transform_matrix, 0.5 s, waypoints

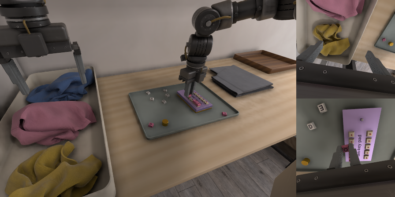R 434 -485 66, 0 0 -100, -21 -98 0, 17. L 550 -35 252, 0 0 -100, -36 -93 0, 110. Camera 192 21 423, 56 -58 -59, -71 -70 1
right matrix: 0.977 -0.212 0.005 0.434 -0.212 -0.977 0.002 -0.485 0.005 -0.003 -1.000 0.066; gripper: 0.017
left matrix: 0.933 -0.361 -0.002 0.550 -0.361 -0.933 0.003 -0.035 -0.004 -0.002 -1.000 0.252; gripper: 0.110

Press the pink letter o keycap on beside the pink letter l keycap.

right matrix: 0.925 -0.381 0.002 0.418 -0.381 -0.925 0.000 -0.496 0.002 -0.001 -1.000 0.060; gripper: 0.000
left matrix: 0.933 -0.361 -0.002 0.550 -0.361 -0.933 0.003 -0.035 -0.003 -0.002 -1.000 0.252
